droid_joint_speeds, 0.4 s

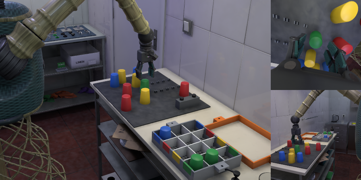R joints 132 -13 24 92 -16 -40 116, 740 102 116, 0 0 -100, -98 -21 0, 67. Torso joints 687. Base. Camera 227 -1512 841, 25 87 -44, 96 -27 1

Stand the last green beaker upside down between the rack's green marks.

[-0.12, -0.02, -0.03, -0.01, -0.06, 0.10, 0.05, 0.41, 0.006, 0.000, 0.000, 0.000]
